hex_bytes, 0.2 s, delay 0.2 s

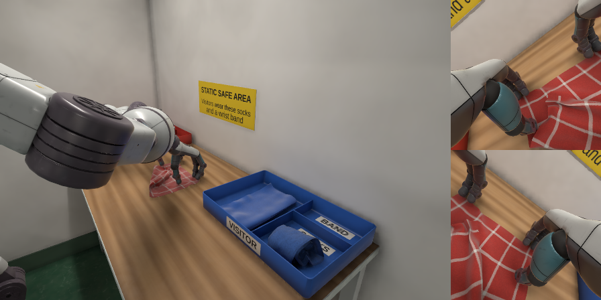R -147 450 868, 0 100 0, 76 1 65, 56, tips 21 20 153, 30 96 155, 6 96 154. L -250 449 1030, -1 100 0, -85 -1 -53, 56, tips 21 -20 154, 30 -96 155, 5 -96 154. Base. Camera 477, 0 36 93, 100 -1 0

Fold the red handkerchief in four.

7FF80680580080080087C80080080080080080080080080080180180480080080087F800800800800800800800800800800800800
